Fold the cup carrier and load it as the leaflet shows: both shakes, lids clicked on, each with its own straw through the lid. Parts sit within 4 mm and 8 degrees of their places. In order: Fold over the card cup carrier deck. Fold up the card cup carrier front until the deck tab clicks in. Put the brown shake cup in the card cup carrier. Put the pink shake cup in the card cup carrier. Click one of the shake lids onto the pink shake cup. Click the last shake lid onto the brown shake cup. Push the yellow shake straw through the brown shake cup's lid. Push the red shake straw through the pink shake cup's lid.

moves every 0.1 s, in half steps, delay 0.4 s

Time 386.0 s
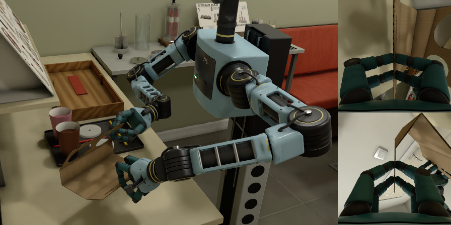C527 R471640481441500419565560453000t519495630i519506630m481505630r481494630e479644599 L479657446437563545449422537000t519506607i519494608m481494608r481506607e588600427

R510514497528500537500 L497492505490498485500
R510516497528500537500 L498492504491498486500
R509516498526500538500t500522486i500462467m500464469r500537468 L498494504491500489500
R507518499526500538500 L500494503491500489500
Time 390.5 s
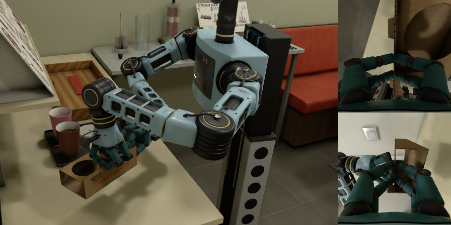C527 R475650478441500419501600499000t519493630i519508631m481508630r481493631e474633590 L471651451514598489420517558000t519506607i519494607m481494607r481505607e534606430

R504492551485474497500t500488500i500513500m500513500r500487500 L503498503
R504496539479466500500t500478500i500522500m500523500r500477500
R503498529474462501500t500467500i500533500m500534500r500467500e494488562
R505500527476460502500t500472500i500529500m500529500r500471500e496488555
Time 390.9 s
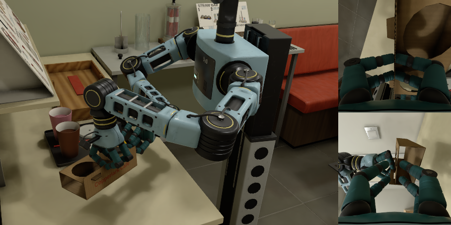C527 R478649485444499417502600498022t519481631i519519631m481518631r481482631e474634594 L471651452511599492419514558000t519506607i519495607m481494607r481506608e535606429

R497502528483460504500e494478552
R489502530492458506500e490462550 L503502503498502501500
R476500533504458507500 L504514507501512502500
R466500534512458511500 L505532512503526500500
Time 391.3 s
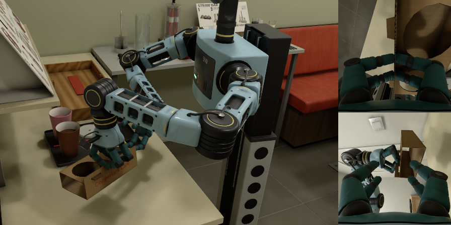C527 R479648491462488408504599485071t519455632i519543632m481543632r481458632e471631607 L471651452511599492419514557000t519506607i519495607m481494607r481506608e536605429

R460498533517460512500 L507546515504536502500
R457498533523464512500 L507552515504542502500
R452498530532472510500 L508552519505546503500
R447496526540482508500 L511550525505546503500
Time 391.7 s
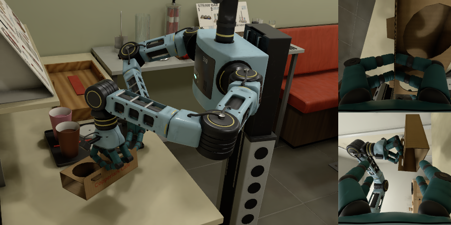C527 R478648496486483402505598483096t519444631i519556631m481555631r481445631e470625616 L471653452511599491422514561000t519506607i519495607m481494607r481506608e536606429

R445494522546488508500 L513544531505546503500
R444492521546494508500 L512536537504546502500t500490493i500516483r500484487
R449492520543504501500e508412491 L513528541506546501500
R453492516537518495500 L514520545506546501500
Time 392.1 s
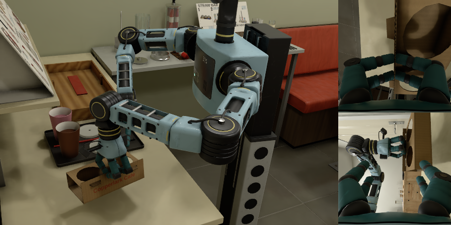C527 R470648501508498400500600498096t519444631i519556631m481556631r481444631e468611621 L472662455508599492441511580000t519506607i519495607m481494607r481506608e537608428

R459492511534528490500 L515516550507546502500
R467492507529534488500 L516512554505544503500
R473494505528534490500e502582546 L515508555505544503500
R474496509525536489500e502606546 L515508555504546502500
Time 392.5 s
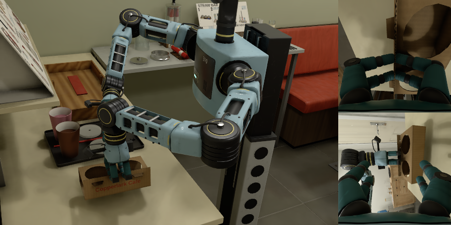C527 R460648505509526404498597525096t519444631i519556631m481556631r481444631e468592620 L474669461505600493466508594000t519506607i519495607m481494607r481506608e538611428

R468494511524540491500 L514508554506546501500
R468494508519542492500 L514510551506544501500
R474494503515544493500 L514512545506540501500
R481494503512546493500 L514516538504532502500
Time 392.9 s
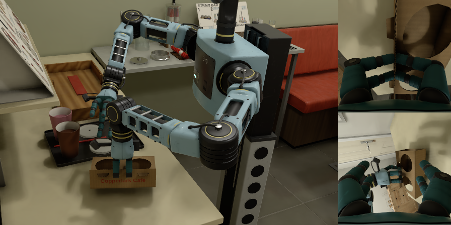C527 R454648505493543410511590542096t519444631i519556631m481556631r481444631e469594625 L476671471501600495494505600000t519506608i519495607m481494607r481506608e538612428

R486494502509546492500 L510524531503520500500
R490496501505546493500 L508532522
R494498499501546492500e492514465 L505532512
R498500501498546491500 L502526506t500492495i500513488m500514487r500487490
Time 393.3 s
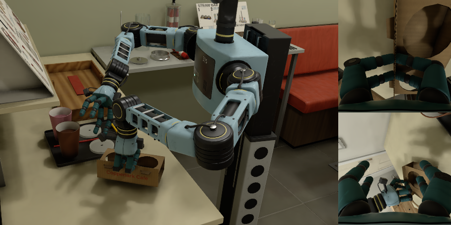C527 R448647507474554420528583548096t519444631i519556631m481556631r481444631e469606627 L478673480500600498521502598000t519506608i519495607m481494607r481506608e535614430

R501500502497544490500 L501516502t500497498i500505496m500505496r500495497
R504500502493544488500 L503504500t500501500i500499500m500499500r500501500
R507502502490542488500 L501496502t500503500i500497500m500497500r500503500
R509502505486542486500 L501488502t500505499i500496499m500496499r500505499
